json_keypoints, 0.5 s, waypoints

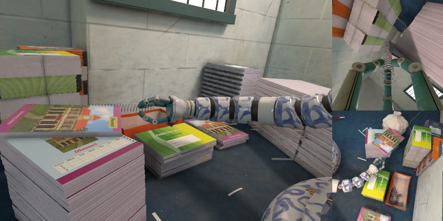R 720 109 243, 43 90 0, -90 43 -2, 19, tips 0 -17 146, 15 9 146, -16 9 146. Camera 140 490 480, 73 -61 -33, -61 -78 9
{"arm": {"points": [667.9, 1.1, 242.9, 737.7, 100.7, 243.3, 702.2, 117.8, 242.3], "thumb": [0.0, -17.2, 145.9], "index": [15.2, 8.6, 146.0], "middle": [-15.9, 9.4, 145.8]}}

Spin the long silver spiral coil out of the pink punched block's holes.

{"arm": {"points": [667.6, 0.5, 243.1, 730.4, 103.4, 247.3, 709.2, 113.6, 238.8], "thumb": [0.0, -14.0, 144.1], "index": [8.9, 5.8, 143.2], "middle": [-10.4, 6.0, 143.4]}}
